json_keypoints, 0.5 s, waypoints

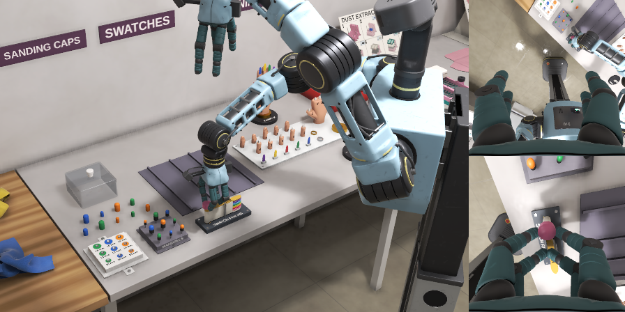R 511 -62 78, 0 0 -100, 66 -75 0, 19, tips 18 -18 130, 19 18 131, -19 7 127, -19 -6 127. L 453 141 624, 0 0 -100, 0 -100 0, 112, tips 19 66 131, 19 -66 131, -19 -66 131, -19 66 131. Base. Camera 130 1310 1168, 19 -81 -55, -97 -25 3
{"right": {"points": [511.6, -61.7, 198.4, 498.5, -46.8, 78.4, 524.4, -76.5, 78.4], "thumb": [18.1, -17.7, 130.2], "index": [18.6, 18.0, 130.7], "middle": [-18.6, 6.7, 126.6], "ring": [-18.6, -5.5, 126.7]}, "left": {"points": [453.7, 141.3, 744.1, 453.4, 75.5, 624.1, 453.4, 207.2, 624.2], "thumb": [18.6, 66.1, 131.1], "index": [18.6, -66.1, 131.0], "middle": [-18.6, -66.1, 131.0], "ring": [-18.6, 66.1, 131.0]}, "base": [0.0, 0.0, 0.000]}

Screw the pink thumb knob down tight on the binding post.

{"right": {"points": [509.9, -40.2, 198.4, 516.1, -30.0, 78.4, 503.2, -50.1, 78.4], "thumb": [18.6, -0.4, 124.0], "index": [18.6, -8.0, 118.7], "middle": [-18.6, -5.5, 120.5], "ring": [-18.6, 6.7, 120.6]}, "left": {"points": [453.6, 141.4, 744.1, 453.4, 75.7, 624.0, 453.4, 207.4, 624.2]}, "base": [0.2, 0.1, 0.000]}
